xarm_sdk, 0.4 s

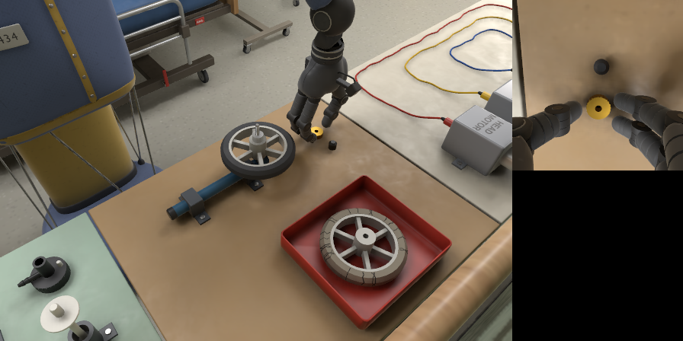R 611 394 789, 0 0 -100, -4 -100 0, 36, tips 0 -30 176, 15 28 178, -15 29 178. Camera 1031 -122 1384, -52 41 -75, 64 76 -2
arm.set_servo_cartesian([611.0, 394.3, 788.5, -180.0, 0.2, -2.5])
arm.set_gripper_position(200)
arm.move_thumb(0.0, -29.9, 176.5)
arm.move_index(15.2, 28.2, 177.7)
arm.move_middle(-15.2, 28.7, 177.7)

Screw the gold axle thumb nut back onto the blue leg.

arm.set_servo_cartesian([610.7, 394.2, 781.0, -179.9, 0.2, -2.4])
arm.set_gripper_position(191)
arm.move_thumb(0.0, -27.9, 176.4)
arm.move_index(15.2, 26.8, 177.6)
arm.move_middle(-15.2, 27.2, 177.7)
